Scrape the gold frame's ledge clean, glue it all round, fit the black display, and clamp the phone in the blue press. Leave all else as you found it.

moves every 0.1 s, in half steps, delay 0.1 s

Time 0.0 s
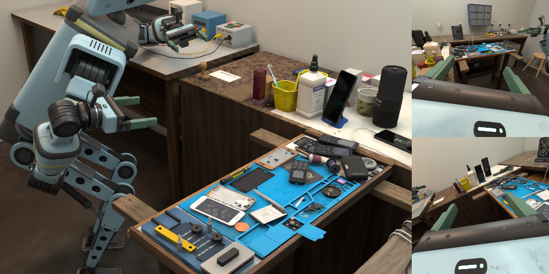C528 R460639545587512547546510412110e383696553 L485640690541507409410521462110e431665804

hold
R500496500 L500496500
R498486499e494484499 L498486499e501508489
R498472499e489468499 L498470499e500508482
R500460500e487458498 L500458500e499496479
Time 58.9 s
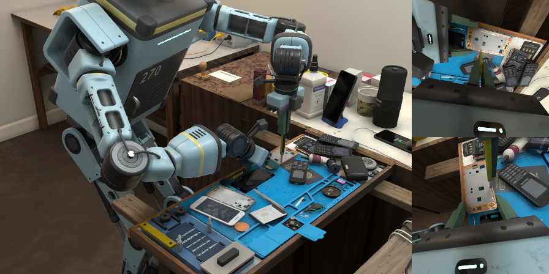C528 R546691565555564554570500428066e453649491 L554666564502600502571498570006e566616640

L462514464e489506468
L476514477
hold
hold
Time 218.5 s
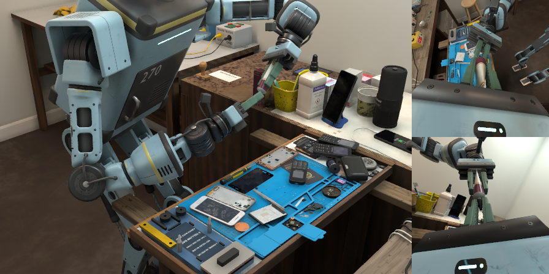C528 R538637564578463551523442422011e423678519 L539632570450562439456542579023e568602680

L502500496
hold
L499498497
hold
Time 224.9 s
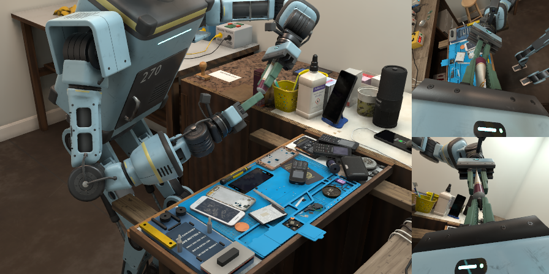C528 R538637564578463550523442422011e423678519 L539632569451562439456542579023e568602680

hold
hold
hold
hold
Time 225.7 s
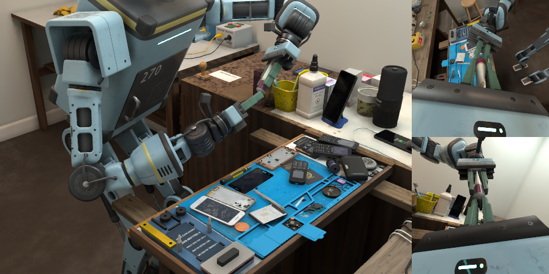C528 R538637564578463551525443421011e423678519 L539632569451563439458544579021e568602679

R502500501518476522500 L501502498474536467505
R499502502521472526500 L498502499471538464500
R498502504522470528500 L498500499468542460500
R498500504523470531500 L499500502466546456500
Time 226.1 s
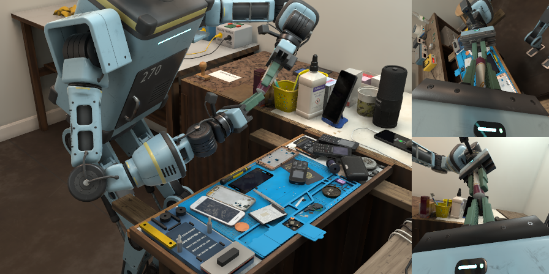C528 R538637564573468560548461421011e425673509 L539632569451563439493566574021e568604679

R499502502524468532500 L500500500463550453500
R499502502524464534500 L500500500461552452500e500514496
R499500502525462535500 L500500500460554449500
R499500502527462536500 L500500500458556446500
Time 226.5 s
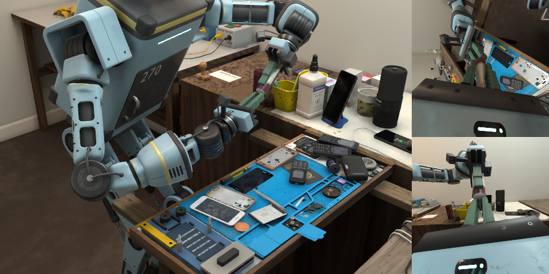C528 R537637565564473572572489432011e430666501 L539632569451563440542578547021e568608678

R498502504528462538500 L500500500456558445500
R496500503530460539500 L500500500456560445500e499516497
R497500501530460539500 L500500500455560442500
R497500501530460539500 L500500500453560441500
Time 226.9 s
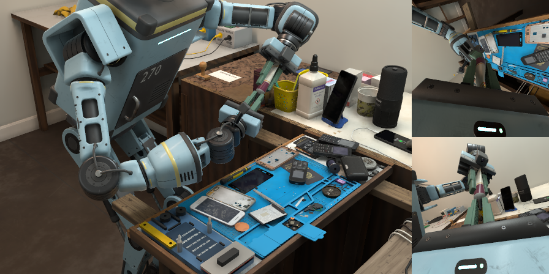C528 R537637565549471582587525457011e436662497 L539633569451564440581559496021e568612678

R497500501530460539500e536484495 L500500500455562442500
R500500500530460539500 L500500500455562442500
R498498499529460541500 L501500498453560441500
R498500499529460541500 L500500500454560444500e498514499
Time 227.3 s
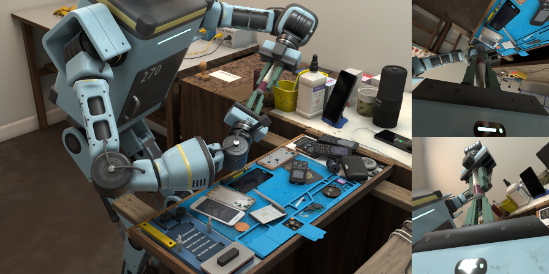C528 R536637565532463587583556493011e444659496 L539633569452564440583511445021e568616677

R498498499530462539500 L500498500456558445500
R500498500529464536500 L500498500458556446500
R498498499527464536500 L500498500459554447500
R501500498525464535500 L500500500460554449500
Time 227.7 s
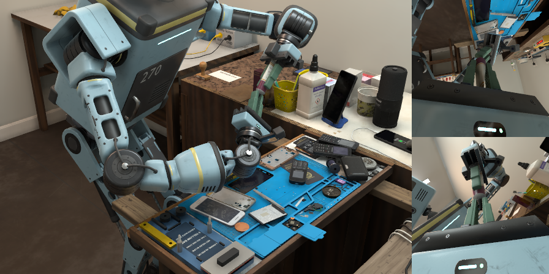C528 R536636566519451585561574529011e450658498 L539633569452564440547461421021e567620676

R499500497524468532500 L500500500461550452500e497510501
R501500498523470531500 L499500502464548456500
R499498497521470530500 L499498502465544458500
R501498498520472528500 L500498500468542460500
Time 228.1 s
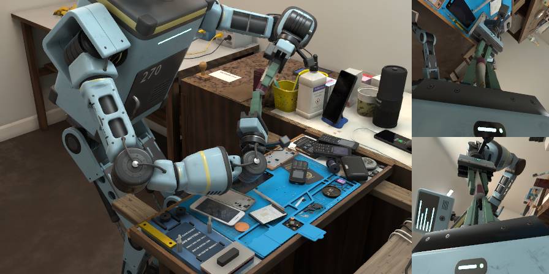C528 R536636565512439578532577555011e455659502 L539633569452564439499431428021e567622675

R501500498519476525500 L500500500471538464500
R499500497516480521500 L500500500476534468500
R498500499509488513500 L500500500485520481500
R500500500505496504500
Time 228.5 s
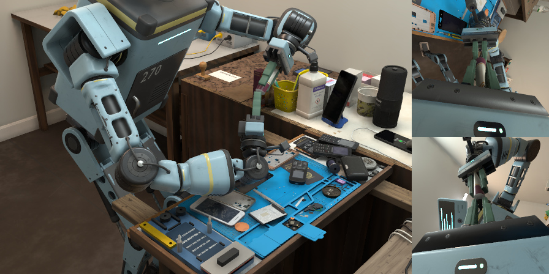C528 R536636565510431572509572568011e457660504 L539633569452563439465423448021e566625674

R500500500
hold
hold
L501496503
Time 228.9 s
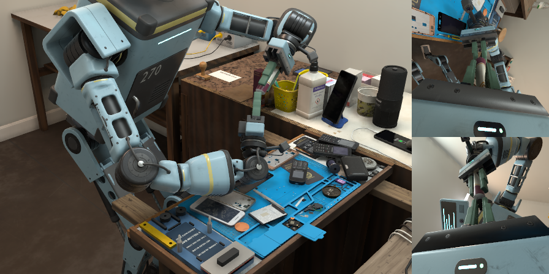C528 R536636565510430571508572569011e457661505 L539633569452563439464422449021e566625674

L504494506
hold
hold
hold
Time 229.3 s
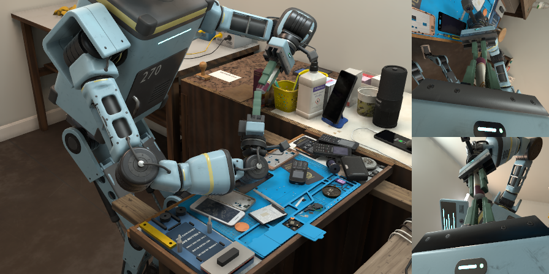C528 R536635565510430571508572569011e457661505 L539632569452563439464422449021e566625675

R497502496500498500515
hold
hold
hold
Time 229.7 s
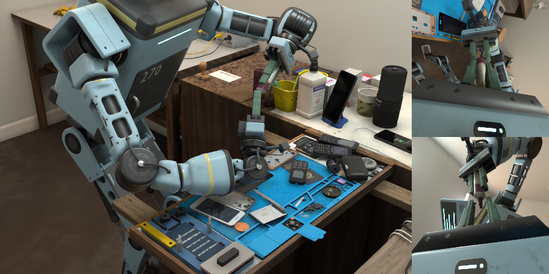C528 R536636565510431571507572569026e457660505 L539632570452563439463422449021e566625675

R498502499499502497500
R495508496495504496500
R495508493489508490500e496490485
R494506495484512483500e498484481
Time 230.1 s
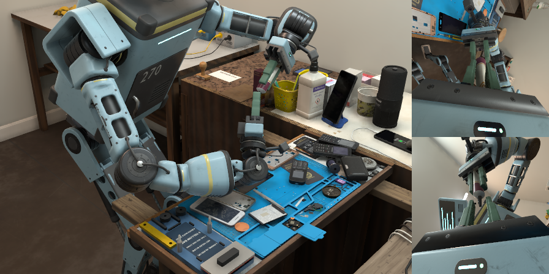C528 R535637564510432573510573567026e457660504 L539632570452563439463422449021e566625675

R496502500479514479503
R496502503477514478500
R498502504477514478500
R498502504477516478500
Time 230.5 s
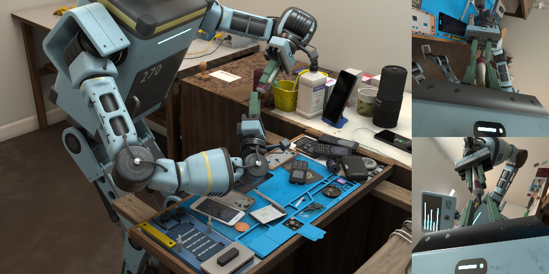C528 R534637564508443582528580553029e456657500 L539632570452563439463422449021e566625675

R499502502476516477500
R499502502474516476500
R500500504471518473503
R501502503467522468500
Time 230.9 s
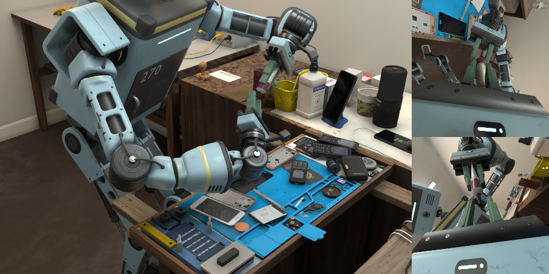C528 R534638565510457590548581533030e455654497 L539632569452563439463422449021e566625675

R501502503462526464500
R502504501459528460500
R502502501458528459503e477468464
R504502500458528459500
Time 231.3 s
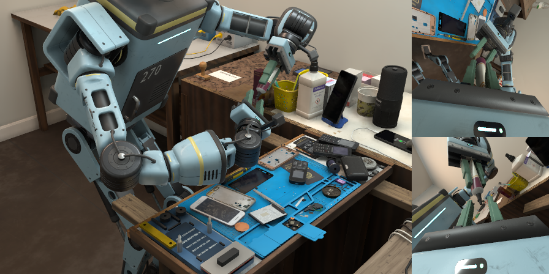C528 R534638565519481596572569499035e451649491 L539632569452563439463422449021e566625675

R504502500458528459500
R504500500458528459500
R505498498459528460503
R505498498461526461500
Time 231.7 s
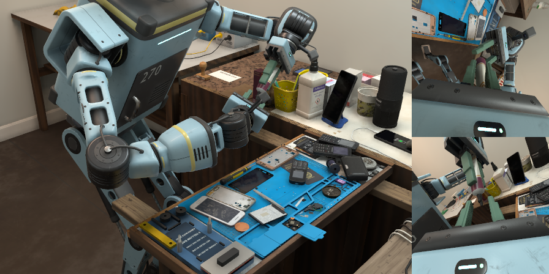C528 R536638565537503593585539465038e446643484 L539632569452563439463422449021e566625675

R507498499466524465500
R507494499469520472500
R509492504477514480500
R511488510486510487500
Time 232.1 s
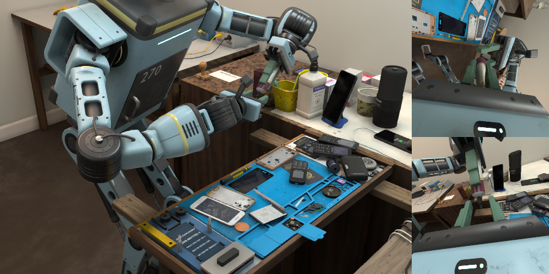C528 R537637565554514583583506445038e442635479 L539632569452563439463422449021e566625675

R513486515492506494500e521464493
R514482516496502498500e527466495
R511484514500500500497e522478500 Le501492503
Re511492501
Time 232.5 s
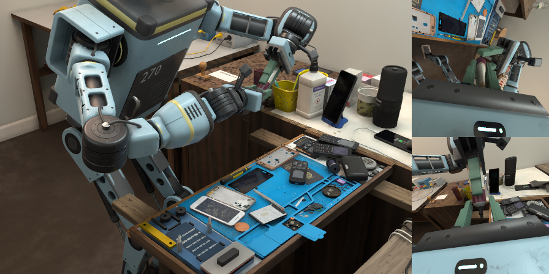C528 R540634568557516580581500442037e446627477 L539632570452563439463422449021e566625675

R502498501500500500497
hold
R500500500500500500497
hold
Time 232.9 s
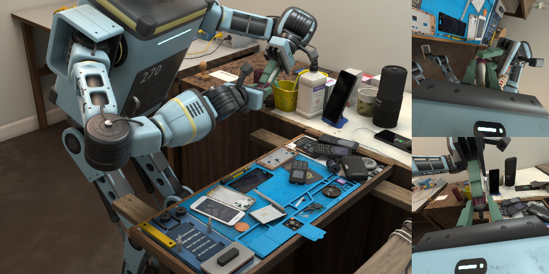C528 R540633569557516580581500442029e448626477 L539632569452563439463422449021e566624675

R500500500500500500497
hold
R500500500500500500497
hold
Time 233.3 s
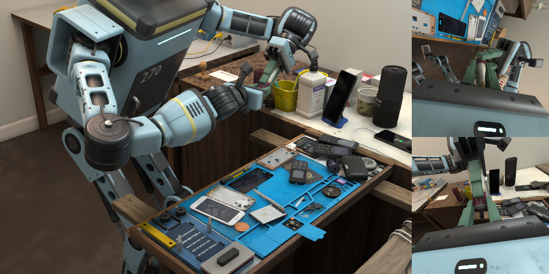C528 R540633569557516580581500442027e448626477 L539632569452563439463422449021e566624675

hold
R501500498500500500497
hold
hold
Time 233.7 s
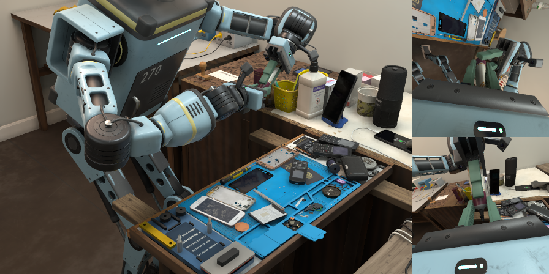C528 R540633569557516581581500442027e448626477 L539632569452563439464422449021e566624675

R500500500 L499500502500502500520
hold
R500500500500500500497
R500500500500500500497
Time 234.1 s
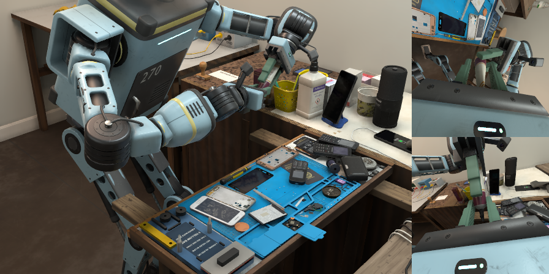C528 R540633569557516580581500442026e448626477 L539632570452563439463422449041e566624675

R500500500500500500497
R500500500500500500497
L502498501
R500500500500500500497 L508488511
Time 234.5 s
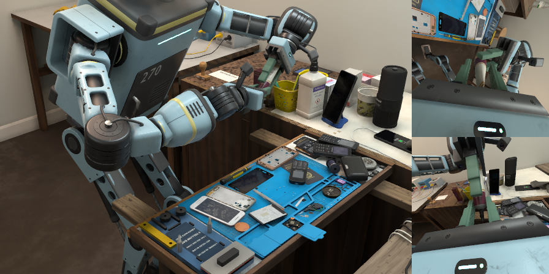C528 R540633569557516580581500442025e448626477 L539632570452563439463422449041e566624675

R498500499 L518476522
R493508492 L529462536
R486520482 L535456551501498498500
R489532477497506505500 L535456564500498496500
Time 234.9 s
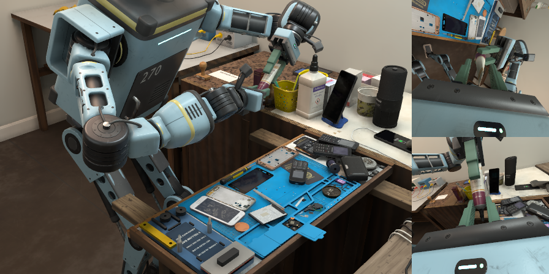C528 R539635567557516580581500442025e447627477 L544626575452563439463422449041e566622679

R496538480495510511500 L534462572500496491500e486474565
R503530488492512512500 L525476563498496490500e484476561
R509522495493510510500e518448491 L516488545499496493500e486484547
R512516499496510509500e525446494 L509494536499498493500e487490536
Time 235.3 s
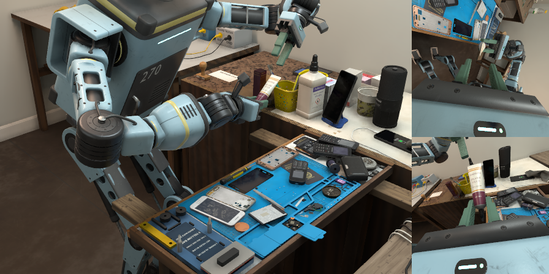C528 R539641564562523575577503436025e444623475 L550619589458565437460424448041e564617691

R511514501496508509500e526450497 L510494534499498493500e486490533
R508510502496508509500e519474503 L510494534501498494500
R512518503494512513500e510518507 L512494544499496493500
R523528502489518519500e514558516 L519488561499494488500
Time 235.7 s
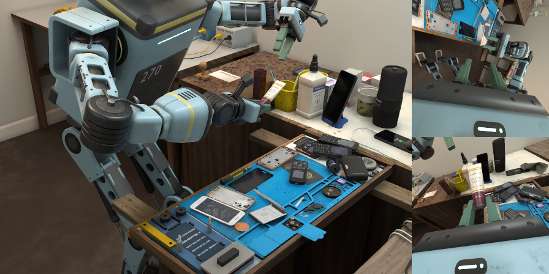C528 R541644564564530571573506431025e449614475 L552618597462567436457426448041e561615699

R533536501485526526500e526564524 L522486573498494486500
R535540501484530528500 L518488562499494488500
R537538502484532528500 L513492542499496493500
R536542500483532530500 L506498519
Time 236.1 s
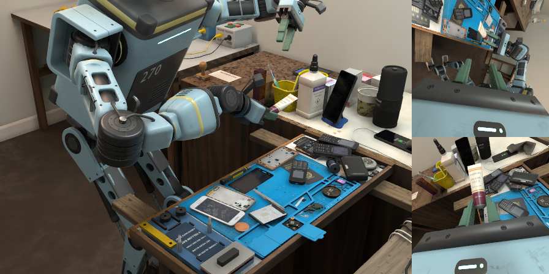C528 R548652565569549554557510418025e454625480 L556615610472569434453430446041e553610712

R534540499483532530500
R533540501481530529500e571494541
R532540502481530531500 L500500500
R530540503482530531500
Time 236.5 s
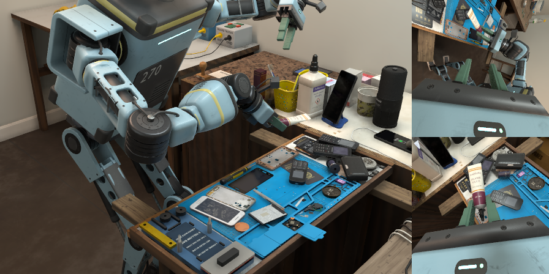C528 R555661565565569531534509406025e468628488 L557615611472569434453430446041e552610714

R528542502483530530500
R529548501482528527500
R526556502486526524500
R519562503489518517500
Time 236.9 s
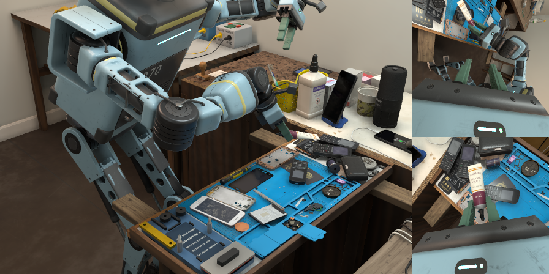C528 R561671565553585508511503401025e482626500 L557615611472569434453430446041e552610714

R513564500495510511500
R513558500
R518548500e506514516
R528530502
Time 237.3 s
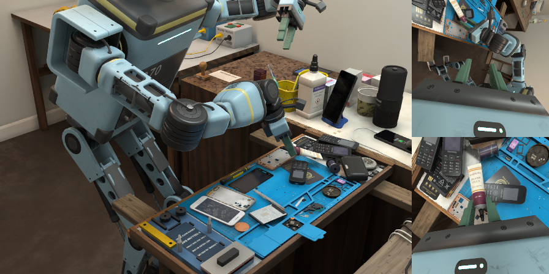C528 R565684566547588502504500400025e487631507 L557615611472569434453430446041e552610714

R537514502
R541508502
R541506502
R539506501499500497500
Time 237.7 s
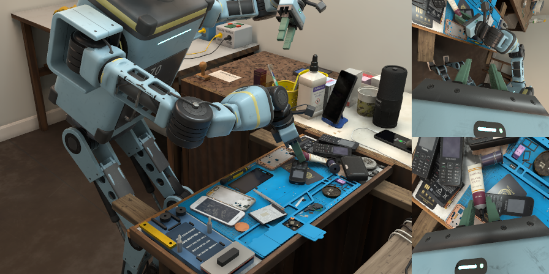C528 R573688566547588502504500400025e490632512 L557615611472569434453430446041e552610714

R537508502500500496500
R526512502500500491500
R516514503501500485500
R507518504502500483500
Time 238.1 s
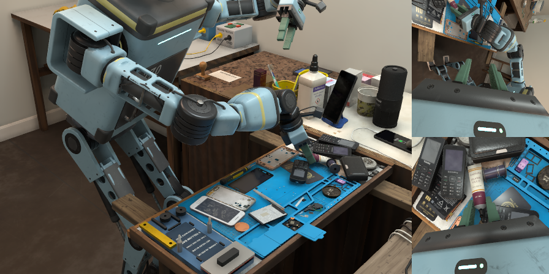C528 R579689566551586502504500400025e492632517 L557615611472569434453430446041e552610714

R503522504502500487500
R496522503
R500508500501500498500
hold
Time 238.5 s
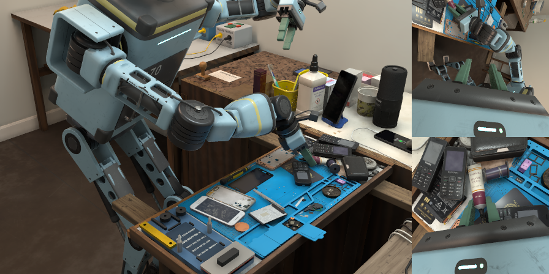C528 R580692567558582502504500400025e490635516 L557615611472569434453430446041e552610714

hold
R500502500500500500514
hold
hold
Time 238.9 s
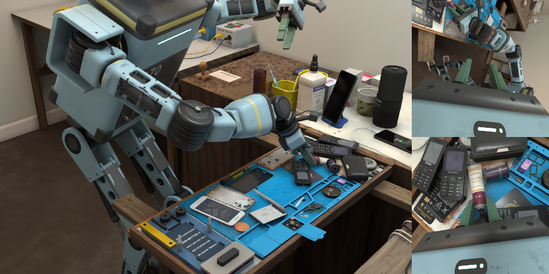C528 R580692567558581502504500400033e490636516 L557615611472569434453430446041e552610714

hold
R497498501
R488488501
R481470497
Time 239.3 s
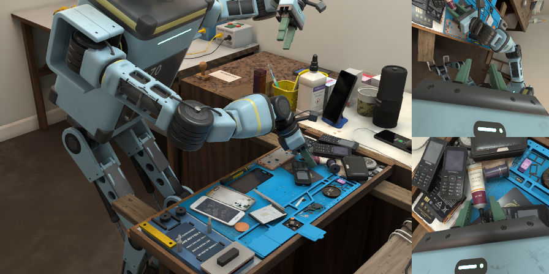C528 R580692567558582503504500400039e490636516 L557615611472569434453430446041e552610714

R472452498
R466440497499498502503
R461438494496492507500
R458448491494486513505
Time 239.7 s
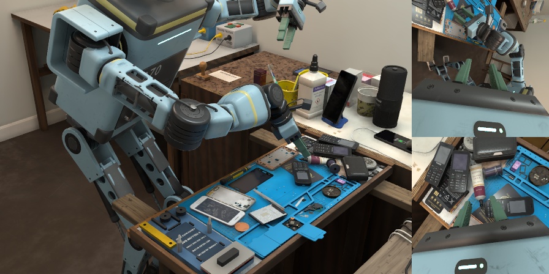C528 R573681566557582503506500400042e488632510 L557615611472569434453430446041e552610714

R458472486494480517500e494462471
R460494482492474521505
R458506482491470522500
R453512482489466526508
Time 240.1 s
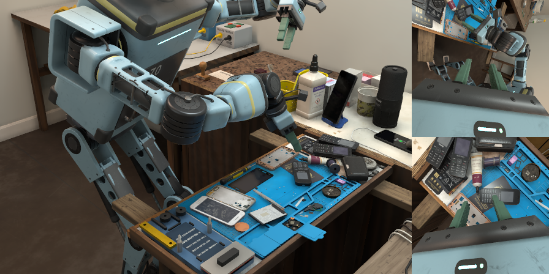C528 R564676563545589507522496403052e487625504 L557615611472569434453430446041e552610714

R446516474486462529500
R439518470484458532507
R437516469486456533500
R441516471487458531505
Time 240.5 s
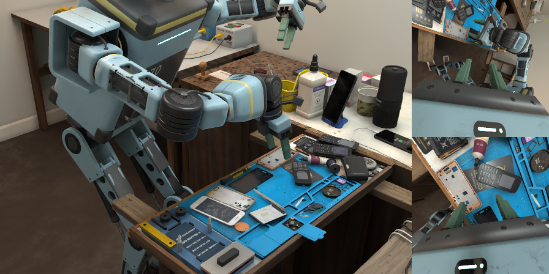C528 R552679558523597507550495414067e485621500 L557615611472569434453430446041e552610714

R450520475489464528500
R460524481491472522500
R478530489494484513500
R493530496
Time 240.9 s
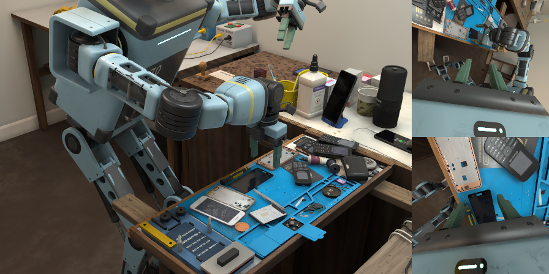C528 R542684553503600503570500429072e484619499 L557615611472569434453430446041e552610714

R498520499
hold
hold
R502502501
